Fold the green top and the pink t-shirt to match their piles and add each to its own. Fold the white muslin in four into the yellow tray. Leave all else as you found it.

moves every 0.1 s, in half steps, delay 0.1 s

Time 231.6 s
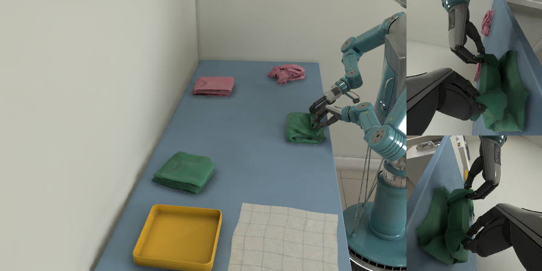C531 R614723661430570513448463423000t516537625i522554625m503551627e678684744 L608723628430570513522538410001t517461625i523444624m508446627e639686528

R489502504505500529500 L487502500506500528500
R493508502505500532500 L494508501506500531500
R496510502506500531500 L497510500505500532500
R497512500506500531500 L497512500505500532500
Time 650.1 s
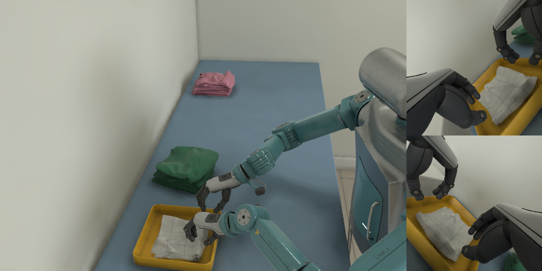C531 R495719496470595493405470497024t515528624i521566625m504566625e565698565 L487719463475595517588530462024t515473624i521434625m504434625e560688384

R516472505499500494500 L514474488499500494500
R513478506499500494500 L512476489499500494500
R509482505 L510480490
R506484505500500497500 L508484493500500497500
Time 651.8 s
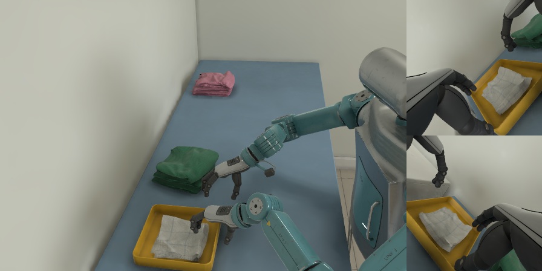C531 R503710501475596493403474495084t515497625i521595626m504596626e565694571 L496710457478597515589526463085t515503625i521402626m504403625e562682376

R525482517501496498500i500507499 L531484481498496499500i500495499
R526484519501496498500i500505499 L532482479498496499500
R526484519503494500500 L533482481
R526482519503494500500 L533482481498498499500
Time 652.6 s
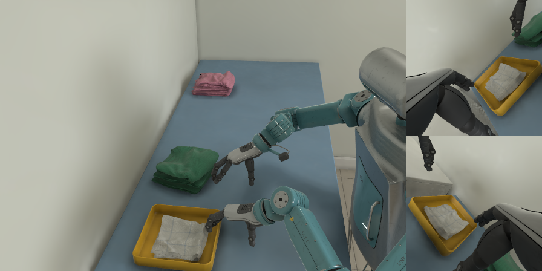C531 R515702509477597493404476487096t515488623i521605625m504607625e570690581 L510702448479597512592524468096t515512623i521394624m504394625e567679367

R528484520501496498500 L532482479497496500500
R526482519503496500500 L531482481
R526482519501496498500 L532482479497496497500
R525482520501496498500 L532482479
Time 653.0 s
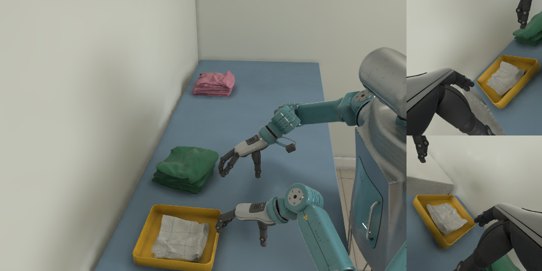C531 R520699513477597494404477483096t515488623i521605625m504607625e572687585 L516699444478597510592524469096t515512623i521394624m504394625e570676364

R525484520501494498500 L532482479498496499500
R526484519503494500500 L531484481498496499500
R525484517503496497500 L529484483
R523484516501496498500 L528484484498498499500e513480484
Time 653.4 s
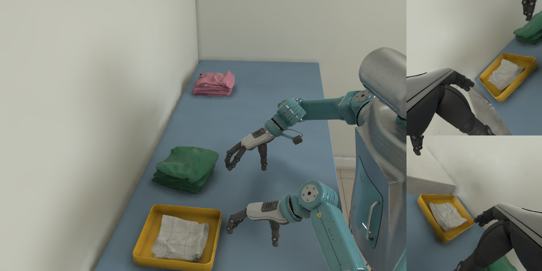C531 R526695517479598494405478479096t515488623i521605625m504607625e576685590 L523695440479598508593522471096t515512623i521394624m504394625e573674360

R522486515501496498500 L525486484498498499500
R518488512 L521490486497498500500
R514490511501498498500 L517490488498498499500
R511492509 L515492491498498499500
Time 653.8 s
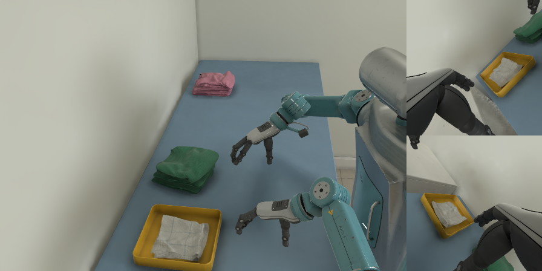C531 R530693520480598495405479477096t515488623i521605625m504607625e578682593 L528693437479598506594522472096t515512623i521394624m504394625e576671357

R508494506501498498500 L511494493
R503496503 L505498497
hold
hold
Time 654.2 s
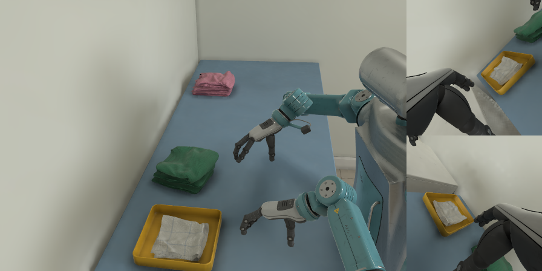C531 R531691521480598495405480476096t515488623i521605625m504607625e579681594 L530692436480598506594521473096t515512623i521394624m504394625e576670357

hold
hold
hold
hold
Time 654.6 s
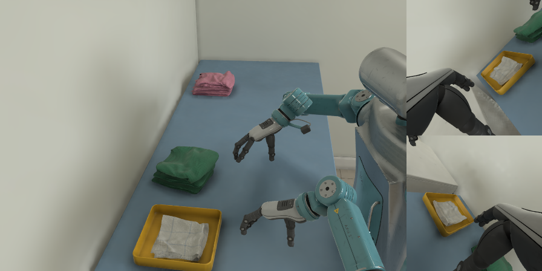C531 R531691521480598495405480476096t515488623i521605625m504607625e578681594 L530692436480598506594521473096t515512623i521394624m504394625e576670357

hold
hold
hold
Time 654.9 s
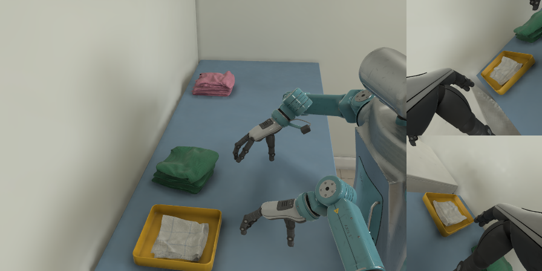C531 R531691521480598495405480476096t515488623i521605625m504607625e578681594 L530692436480598506594521473096t515512623i521394624m504394625e576670357

hold
hold
hold
hold
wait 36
done
